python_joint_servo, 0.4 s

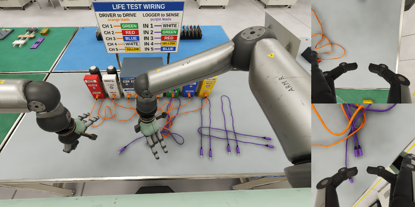R joints 94 5 -115 102 -63 9 -29, 388 24 78, -17 1 -99, -81 -57 13, 19, tips 0 -21 128, 23 98 133, 0 15 130, -23 98 133. L joints 108 58 -125 140 -78 -20 150, 375 310 134, 17 16 -97, -93 35 -10, 24, tips 0 21 129, 23 -102 129, 0 -20 131, -23 -103 129. Torso joints 777. Base. Head -2 53. Camera 129 0 695, 60 -2 -80, -3 -100 0
right.servo_j([1.647, 0.090, -2.007, 1.778, -1.104, 0.150, -0.508])
right.gripper.move(0.019)
right.move_thumb(0.000, -0.021, 0.128)
right.move_index(0.023, 0.098, 0.133)
right.move_middle(0.000, 0.015, 0.130)
right.move_ring(-0.023, 0.098, 0.133)
left.servo_j([1.877, 1.006, -2.176, 2.435, -1.355, -0.350, 2.614])
left.gripper.move(0.024)
left.move_thumb(0.000, 0.021, 0.129)
left.move_index(0.023, -0.102, 0.129)
left.move_middle(0.000, -0.020, 0.131)
left.move_ring(-0.023, -0.103, 0.129)
torso.move(0.777)
base.move(0.000, 0.000, 0.000)
head.move(-0.033, 0.927)

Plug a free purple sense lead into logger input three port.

right.servo_j([1.635, 0.025, -2.080, 1.776, -1.059, 0.090, -0.584])
right.gripper.move(0.020)
right.move_thumb(0.000, -0.020, 0.129)
right.move_index(0.023, 0.102, 0.129)
right.move_middle(0.000, 0.019, 0.131)
right.move_ring(-0.023, 0.102, 0.129)
left.servo_j([1.895, 1.009, -2.169, 2.445, -1.367, -0.329, 2.621])
left.gripper.move(0.023)
left.move_thumb(0.000, 0.022, 0.129)
left.move_middle(0.000, -0.021, 0.130)
left.move_ring(-0.023, -0.102, 0.129)
torso.move(0.771)
